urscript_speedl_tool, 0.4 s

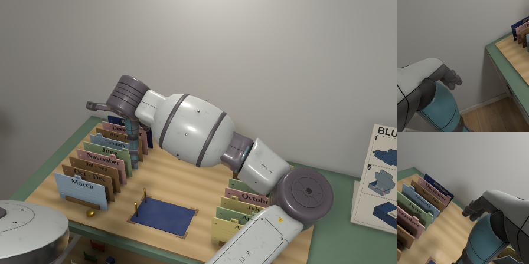R -153 754 945, 0 100 0, 21 0 98, 119, tips 21 -14 152, 33 129 154, 9 130 155. L -709 742 991, 0 100 0, -21 0 -98, 119, tips 21 13 152, 30 -130 154, 6 -130 154. Base. Camera 985, 0 61 80, 100 -1 0

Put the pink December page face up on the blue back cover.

speedl(in_tool([0.017, 0.035, 0.002, -0.02, 0.00, 0.02]), a=5) # right
rq_move(23) # right
set_thumb([0.000, 0.019, 0.003]) # right
set_index([0.001, -0.030, 0.002]) # right
set_middle([0.000, -0.022, 0.000]) # right
speedl(in_tool([0.000, 0.000, 0.000, 0.00, 0.00, 0.00]), a=5) # left
rq_move(0) # left
set_thumb([0.000, 0.000, 0.000]) # left
set_index([0.000, 0.000, 0.000]) # left
set_middle([0.000, 0.000, 0.000]) # left
set_base([0.000, 0.000, 0.000])
